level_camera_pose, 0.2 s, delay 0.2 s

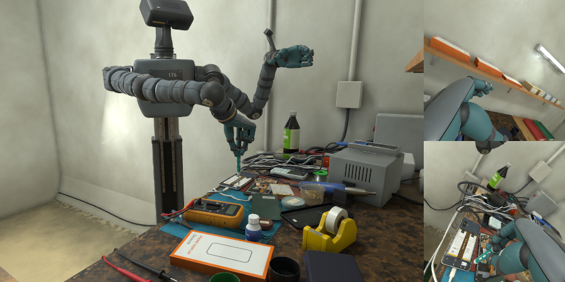R 78 213 809, 9 99 11, 67 -14 73, 1, tips 15 39 124, 24 56 126, 5 53 125, -10 43 56, -22 42 51. L 249 -69 922, -39 24 -89, -87 23 44, 96, tips 15 12 123, 21 -106 124, 4 -106 125, -13 -107 122, -28 -104 102. Camera 342, 0 22 98, 100 1 0
R519553452509599511567486573001t500500500i500500500m500500500r500500500l500500500 L562483481461524411413523544096t500500500i500500500m500500500r500500500l500500500

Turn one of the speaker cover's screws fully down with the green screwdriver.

R519555453508599511567486573000t501509497i499492496m500496498
